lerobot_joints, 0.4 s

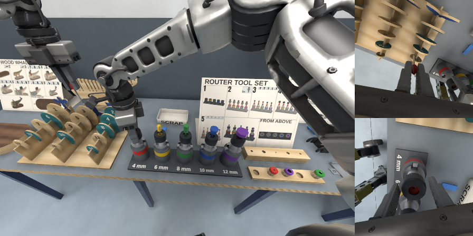R joints 119 -6 -122 81 -52 65 155, 420 69 153, 0 0 -100, 100 8 0, 54. L joints 111 33 -96 62 -77 103 -155, 547 244 287, 0 0 -100, -8 -100 0, 10. Torso joints 432. Base. Camera 122 -18 463, 73 -16 -66, -21 -98 0
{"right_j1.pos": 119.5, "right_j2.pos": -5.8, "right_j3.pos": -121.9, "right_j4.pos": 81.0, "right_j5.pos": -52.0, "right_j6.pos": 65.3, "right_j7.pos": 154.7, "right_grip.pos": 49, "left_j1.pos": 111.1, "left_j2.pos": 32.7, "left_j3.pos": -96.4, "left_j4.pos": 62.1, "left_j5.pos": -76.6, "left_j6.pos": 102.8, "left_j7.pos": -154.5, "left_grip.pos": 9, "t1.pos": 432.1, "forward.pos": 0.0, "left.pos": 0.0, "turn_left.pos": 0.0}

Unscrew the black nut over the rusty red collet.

{"right_j1.pos": 119.5, "right_j2.pos": -5.8, "right_j3.pos": -121.9, "right_j4.pos": 81.1, "right_j5.pos": -52.1, "right_j6.pos": 65.2, "right_j7.pos": 154.8, "right_grip.pos": 18, "left_j1.pos": 111.1, "left_j2.pos": 32.7, "left_j3.pos": -96.4, "left_j4.pos": 62.1, "left_j5.pos": -76.6, "left_j6.pos": 102.8, "left_j7.pos": -154.5, "left_grip.pos": 0, "t1.pos": 432.1, "forward.pos": -0.2, "left.pos": 0.0, "turn_left.pos": 0.0}
